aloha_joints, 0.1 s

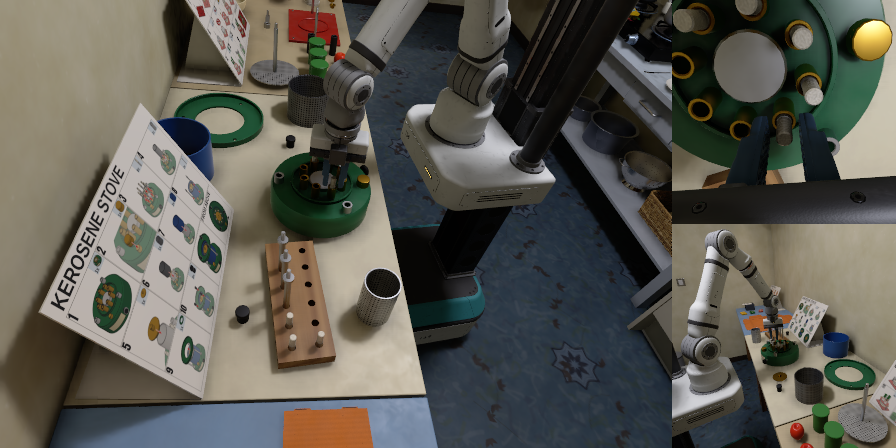R joints -27 21 121 1 38 -46, 451 198 114, 0 1 -100, -95 31 1, 22. Torso joints 474. Base. Camera 683 846 722, -25 -63 -73, -96 23 13
[-0.466, 0.369, 2.104, 0.010, 0.669, -0.803, 0.20, 0.474, 0.000, 0.000, 0.000]

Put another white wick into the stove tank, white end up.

[-0.466, 0.349, 2.098, 0.010, 0.695, -0.802, 0.20, 0.474, 0.000, 0.000, 0.000]
